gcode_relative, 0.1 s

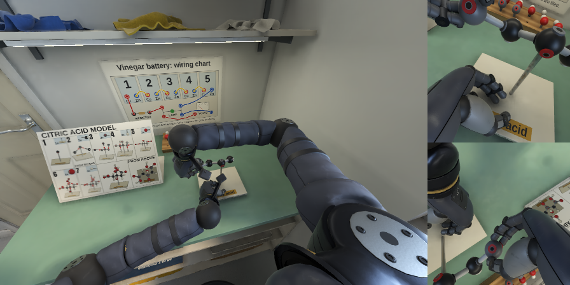R 474 -166 157, 35 -66 -67, 12 74 -66, 25, tips 15 25 124, 24 65 125, 5 65 125, -10 43 56, -22 42 51. L 415 -238 36, 12 -73 -67, -94 -30 16, 21, tips 15 -29 124, 24 -65 125, 6 -64 125, -10 -40 66, -21 -39 60. Base. Head -30 39. Camera 122 -41 582, 67 -38 -63, -49 -87 0

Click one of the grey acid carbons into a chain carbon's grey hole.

T1 G91 G1 X0.3 Y-1.4 Z0.0 A0.0 B0.0 C0.0 S8.6
T1 M100 (thumb) 2.0 11.0 -4.0
T1 M100 (index) 0.0 -5.0 -2.0
T1 M100 (middle) 0.0 -5.0 -2.0
T2 G91 G1 X0.0 Y0.0 Z0.0 A0.0 B0.0 C0.0 S28.2
